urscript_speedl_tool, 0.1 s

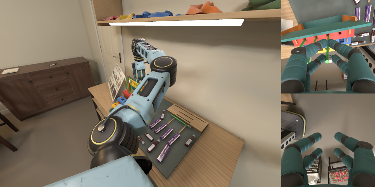R 472 331 -478, 2 100 -1, 58 -2 -81, 24, tips 19 -20 131, 19 20 131, -19 20 131, -19 -20 131. L -11 317 643, 0 100 1, 48 1 -88, 0, tips 18 5 131, 19 -8 130, -19 -12 131, -19 15 131. Base. Head 70 34. Camera 647, 0 56 83, 100 0 0

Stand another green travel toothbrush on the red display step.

speedl(in_tool([0.000, 0.000, 0.000, 0.00, 0.00, 0.00]), a=5) # right
rq_move(200) # right
set_thumb([0.000, 0.000, 0.000]) # right
set_index([0.000, 0.000, 0.000]) # right
set_middle([0.000, 0.000, 0.000]) # right
set_ring([0.000, 0.000, 0.000]) # right
speedl(in_tool([0.002, 0.015, -0.009, 0.00, 0.00, 0.71]), a=5) # left
rq_move(255) # left
set_thumb([0.000, 0.000, 0.000]) # left
set_index([0.000, 0.000, 0.000]) # left
set_middle([0.000, 0.000, 0.000]) # left
set_ring([0.000, 0.000, 0.000]) # left
set_base([0.000, 0.000, 0.00])
set_head([0.00, 0.00])
